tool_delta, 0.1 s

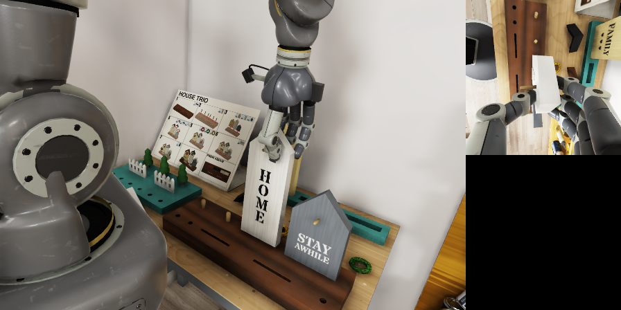R 118 210 576, 4 99 16, 61 -15 78, 18, tips 0 -22 176, 30 19 178, 0 19 178, -30 19 178. Base. Camera 492, 3 38 93, 100 -8 0

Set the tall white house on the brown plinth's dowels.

R500500503500500500485t500526488i500486495m500484494r500487495 B500500500
